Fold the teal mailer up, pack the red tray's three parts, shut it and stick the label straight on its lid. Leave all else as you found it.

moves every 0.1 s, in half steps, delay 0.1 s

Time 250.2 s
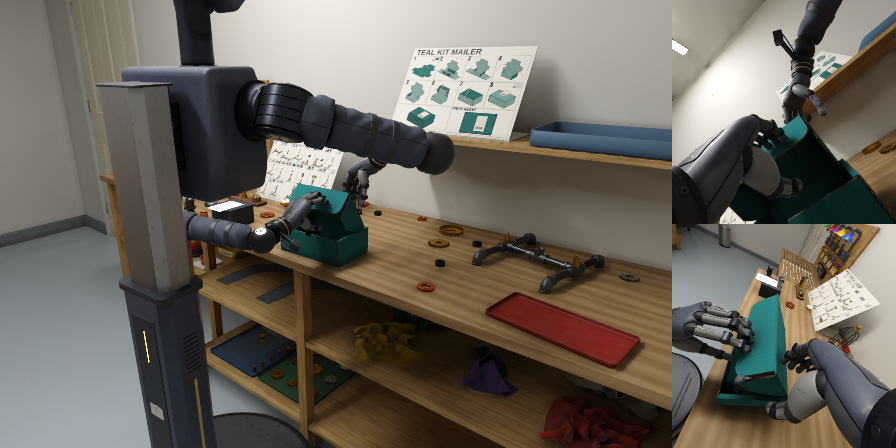C519 R514604600483598490447500585062t515509625i521586626m504585625r487586621l473588609e553552509 L489615593560541569469591473061t515492625i521418625m504414625r487414622l472412609e375608578

R485532483504500493500 L489540484469494523500i500499500
R489526489503500495500 L493534491474494518500i500496500m500503501
R494518493501500498500 L497524497481496514500m500503501
R499512496 L500514500490498507500i500497500
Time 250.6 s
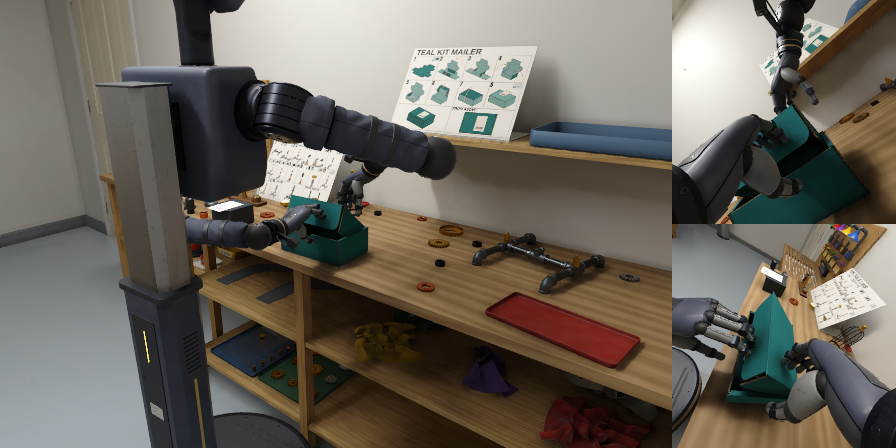C519 R511611596488599493447500585062t515509625i521585625m504585625r487586621l473588609e553554505 L486624589550563560458578454061t515492625i521418625m504414625r487414622l472412610e373609570

Ri500499501
R500502500
L501500502i500497500m500499500
L501500502498500501500
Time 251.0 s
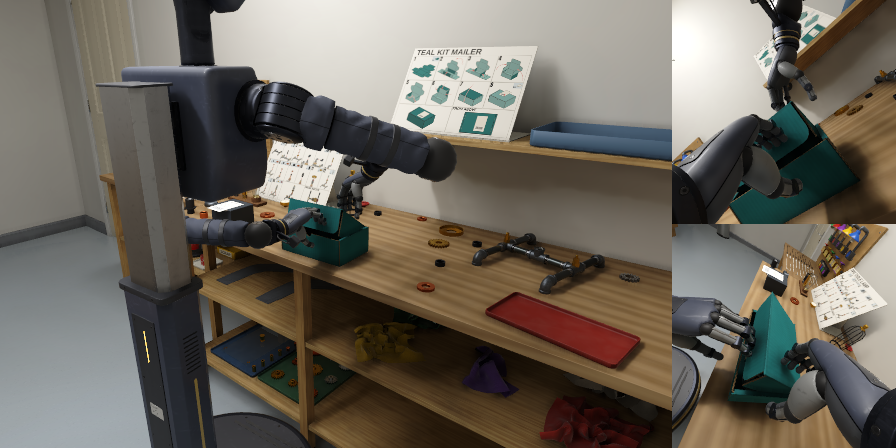C519 R511612596488599493447500585062t515509625i521585625m504585625r487586621l473588609e553554504 L486626588547567557456574450061t515492625i521416625m504416625r487414622l472412610e373610569

R498506499501500498500 L501506504497500503500i501497500
R495512497501500496500 L501514504495498504500m500499500
R492522492503500495500 L496524499493498504500
R489530489504500493500 L492526492493498504500i500497500
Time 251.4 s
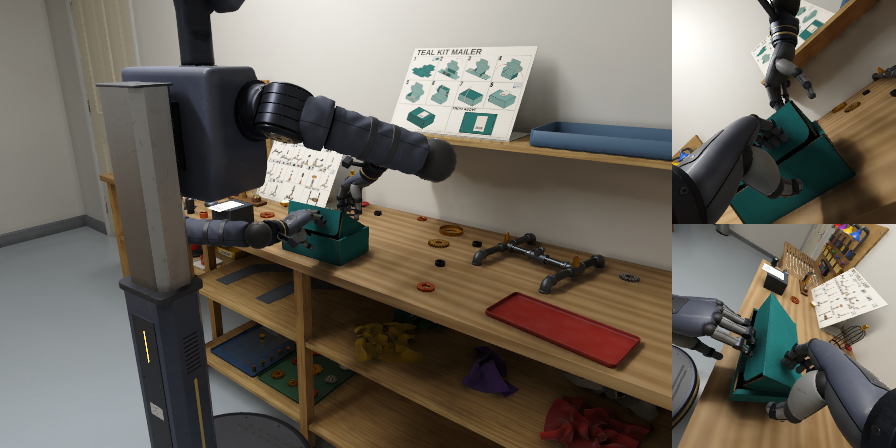C519 R510613595490599494447500585062t515509625i521585625m504585625r487586621l473588609e553555504 L485628588546569556455572447061t515492625i521416625m504415625r487414622l472412609e373610568

R490532486502502493500 L481512484495498504500
R490530488502502493500 L471492477498498501500i500496500
R488534487504500493500e498506492 L458482485503494497500i500499500m500499500e472496495
R485538483504498493500 L453480494507490494500i500501500
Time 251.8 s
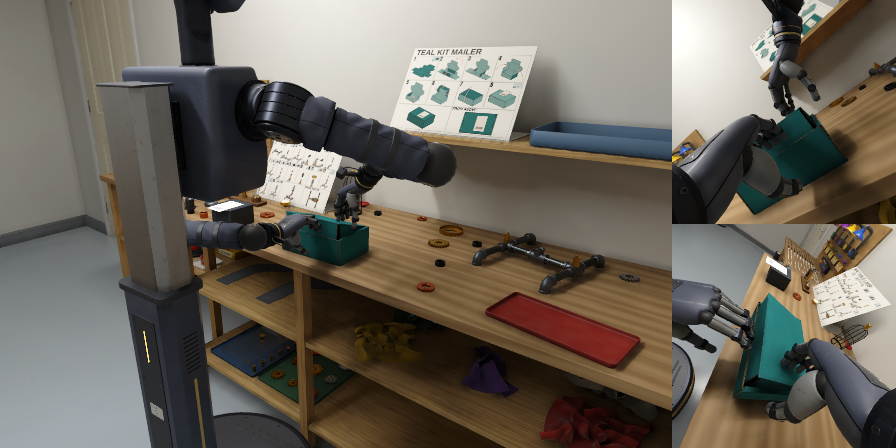C519 R508619593495600497448500585061t515509625i521585625m504585625r487586621l473588609e553557502 L480630584544571554455570445063t515492625i521413625m504415625r487414622l472411609e370609566

R484540481504500493500 L450480508509486493500i500502500
R487540485504500493500 L451482511509486493500
R491530490i501500500 L461486511507488494500
R497518497 L477492506505492495500
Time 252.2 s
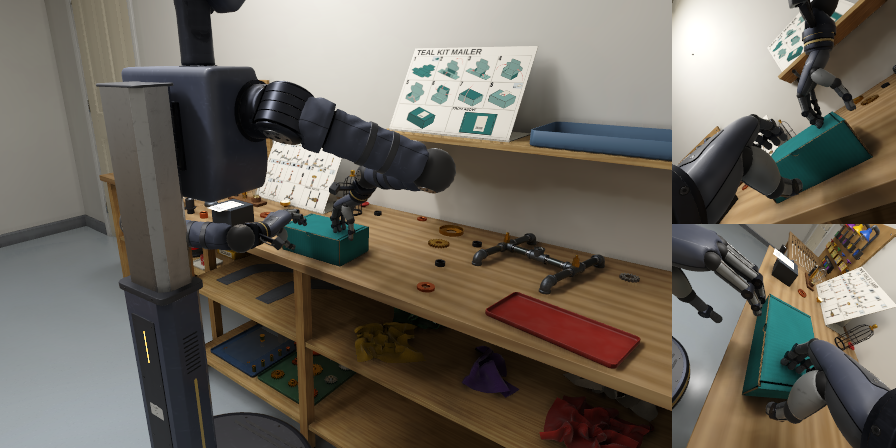C519 R506627590500600501448499585061t515509625i521585626m504585625r487586621l473588609e552559500 L470626586542566562463575445063t515492625i521414625m504414625r487414622l472411609e363608565

R500508500i500501500 L490496503
R502502499498500499500m500501501
R505480505 L501500502
R509460510m500501501
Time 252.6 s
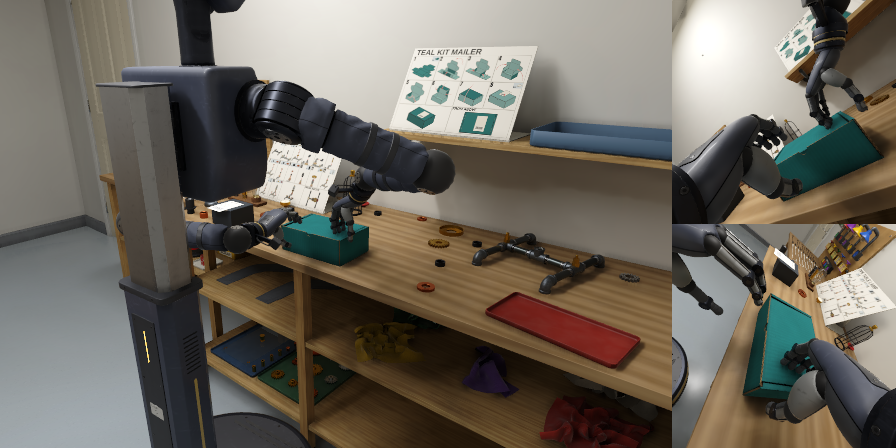C519 R506627590500600501448499585062t515509625i521585626m504585625r487586621l473588609e551560499 L468625587542564564466576445063t515492625i521414625m504414625r487414622l472411609e361608565

R507454510
R504462507
R503478503
hold
